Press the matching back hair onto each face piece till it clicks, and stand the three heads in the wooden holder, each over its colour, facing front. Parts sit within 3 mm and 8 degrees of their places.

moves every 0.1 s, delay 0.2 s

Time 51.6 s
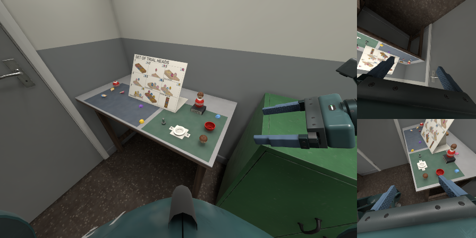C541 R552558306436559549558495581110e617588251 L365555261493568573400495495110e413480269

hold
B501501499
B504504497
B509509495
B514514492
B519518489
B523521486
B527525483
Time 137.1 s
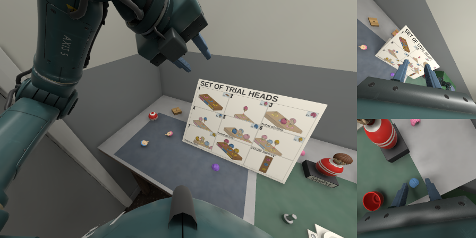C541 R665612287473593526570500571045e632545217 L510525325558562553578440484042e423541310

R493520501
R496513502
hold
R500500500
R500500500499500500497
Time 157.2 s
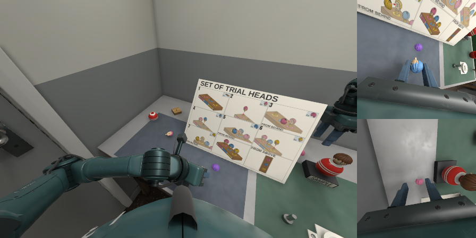C541 R645603327500598482463484408045e626550264 L520609298561574526572461443031e415593289

R491514502499531484500
R491518500500521489500
R493516499500511494500
R496508499
R499501500500501499500
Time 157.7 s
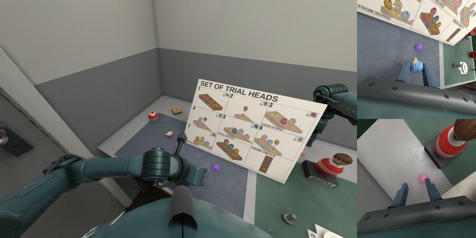C541 R640611329516595473418498443045e623553269 L520609298562574526572461443031e415593289

hold
R500500500
R499502497
R496507493500501501500
R495511491
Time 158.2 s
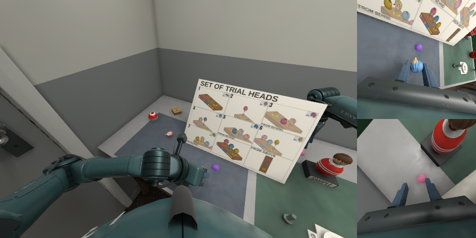C541 R639613329518594472416500446045e623554269 L520609298562574526572461443031e415593289

R496513491
R499514492
R501515493
R501512495
hold
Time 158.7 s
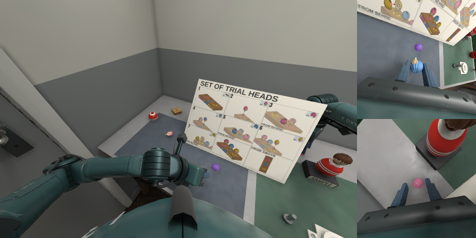C541 R638618325517595472415500447045e624555266 L520609298562574526572461442031e415593289

hold
R500500500
R500500500500500500497
hold
hold
R500500500500500500497
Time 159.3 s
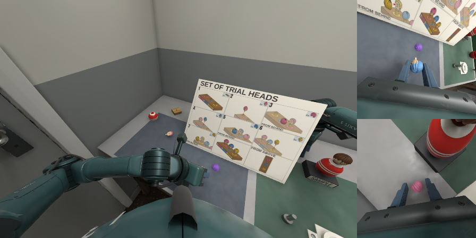C541 R638621323517595472415500447044e625556265 L520609298562574526572461443031e415593289

hold
R500500500500500500497
hold
R500500500500500500497
hold
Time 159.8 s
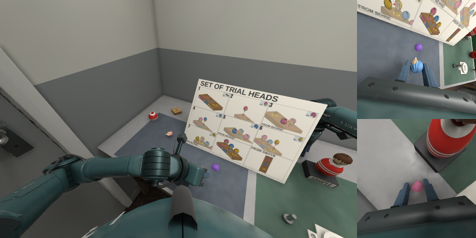C541 R638621323517595472415500447036e625556265 L520609298562574526572461443031e415593289

R500500500500500500497
hold
R500500500500500500497
hold
hold
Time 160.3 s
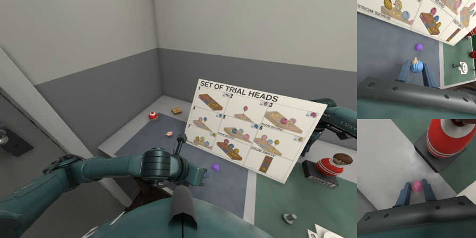C541 R638621323517595472415500447030e625556265 L520609298562574526572461442031e415593289

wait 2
R505489499
R511477499500499500500
R524467500501493501500
R535463501502485503500
R537461498503478504500
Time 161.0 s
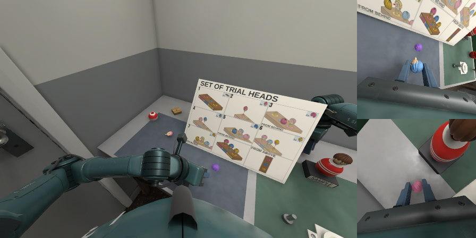C541 R641615323517595473416500446028e625554264 L520609298562574526572461442031e415593289

R532462493503472505500
R524463488504469504500
R517465485505467504500
R507466481506467504500
R497468479506466504500
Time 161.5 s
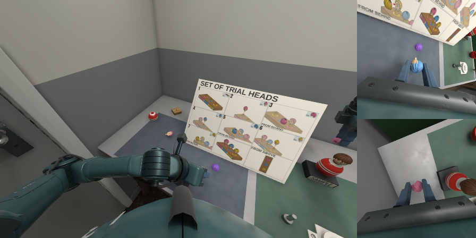C541 R657595320519597487448499414028e629548256 L520609297562574526572461442031e415593289

R486471479506466503500
R476475479506467503500
R466479480505469504500
R459482481504470504500
R452486484503471504500e499499473
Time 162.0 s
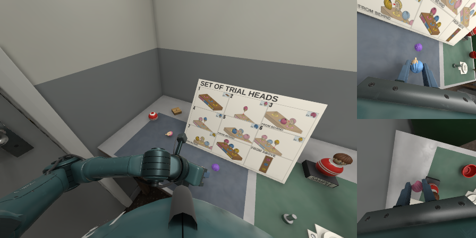C541 R651580310515599509506508400028e633543234 L520609298562574526572461443031e415593289

R447489486503472504500e499502479
R443493489502474504500e499503486
R441495491502476504500
R438498494501477504500
R436499496501477504500
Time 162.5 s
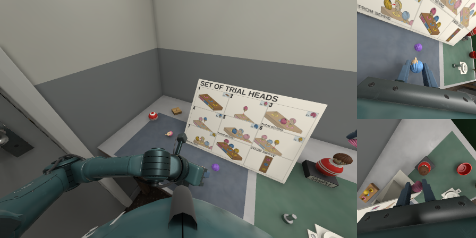C541 R625573302502598519552515416028e632542221 L520609298562574526572461442031e415593289

R435501499501478504500
R435502501500479504500
R435504504500480503500
R435505506500481503500
R436506508500481502500
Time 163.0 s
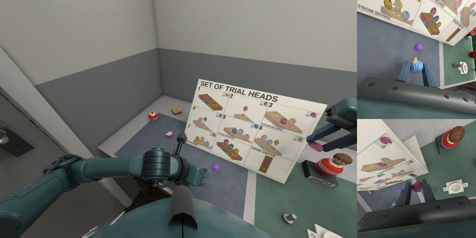C541 R592573301488598519580520443028e633542226 L520609298561574526572461443031e415593289

R436507510500481502500
R437509512500481501500e487501562 Le500501500
R438510514500482500500
R439510516501482500500
R440511518500482500500
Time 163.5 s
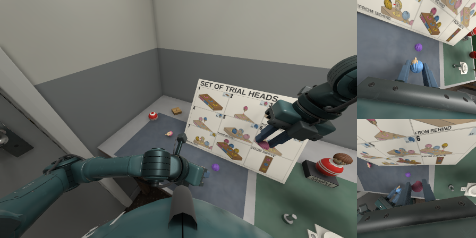C541 R559577306480597513594523473028e630543253 L520609298561574526572461443031e415593289

R442513520500481499500
R443514522501481498500e455503555
R445515525502481497500e453501548
R447515527502480496500
R449517529501479495500
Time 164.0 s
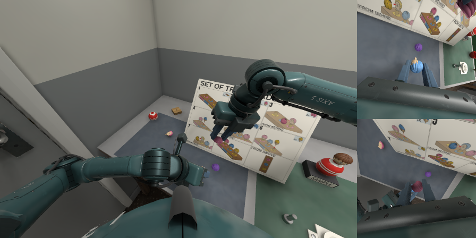C541 R528583316479598507598521506028e611544286 L520609297561574526572461443031e415593289

R452519530501478494500
R456520531502477494500
R460521532503476493500
R465523533503475492500
R469524534502473492500
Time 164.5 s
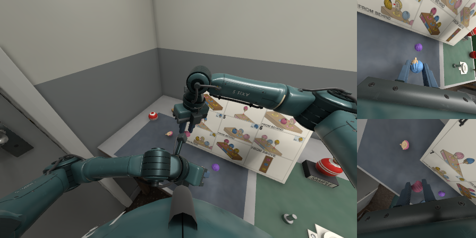C541 R502593331487599501589511543028e583546305 L520609298561574526572461443031e415593289

R476526533502470492500
R483528530503470493500
R493530526502480494500
R501530522501491496500
R504519514
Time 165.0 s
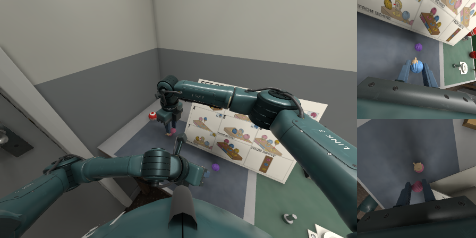C541 R488607346500600502558499581028e557549309 L520609297561574526572461443031e415593289

R502508505
hold
hold
R494500505500500499495
R488501508
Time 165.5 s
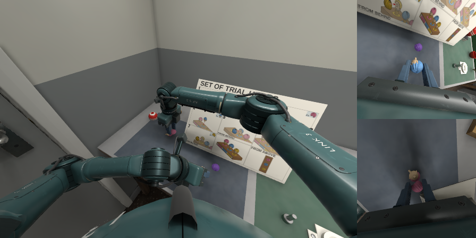C541 R489614350502600502555497583028e551552309 L520609298562574526572461442031e415593289

R485505508500499500500
R489509506
R494507503500499500500
hold
R500500500
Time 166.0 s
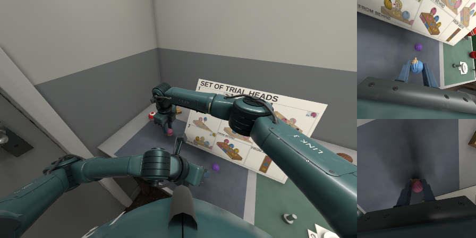C541 R484617353503600502554497584028e542553308 L520609297561574526572461443031e415593289

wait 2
R500501500
R500502500
R501503500
R501503499
R501503499
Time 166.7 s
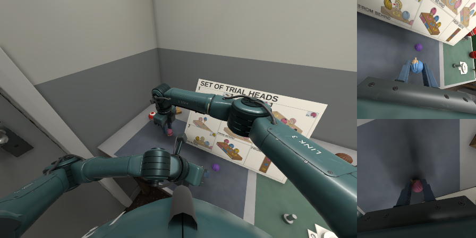C541 R484617353503600502554497584028e542553308 L520609298562574526572461442031e415593289

hold
R500501500
hold
hold
hold
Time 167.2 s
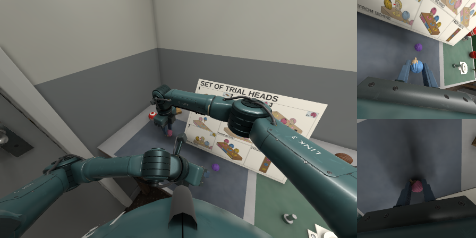C541 R484618353503600502554497584028e543554308 L520609298562574526572461443031e415593289

R499497501
R498494501
hold
R500498500
hold
hold
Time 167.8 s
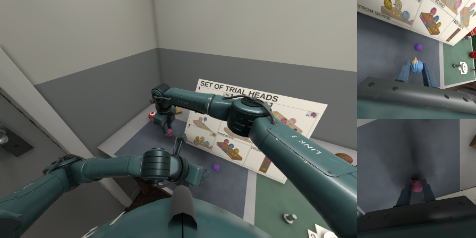C541 R483617353503600502554497584028e542553308 L520609298562574526572461442031e415593289

R498500498
R497500497
hold
hold
hold
R500501500
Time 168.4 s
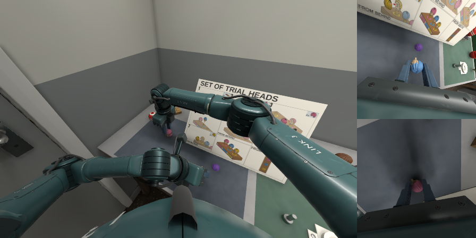C541 R483617352503600502554497584028e542553308 L520609298562574526572461442031e415593289

R500502499
R501503499
R501503500
R501503500
R500503500
R501502500
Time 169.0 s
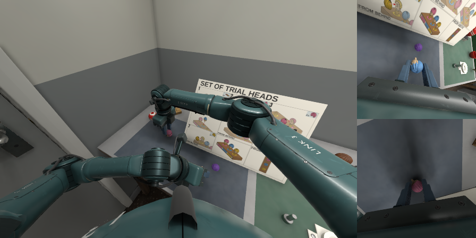C541 R483618352503600502554497584028e542554308 L520609298562574526572461443031e415593289

R500501500
hold
R500501500
hold
hold
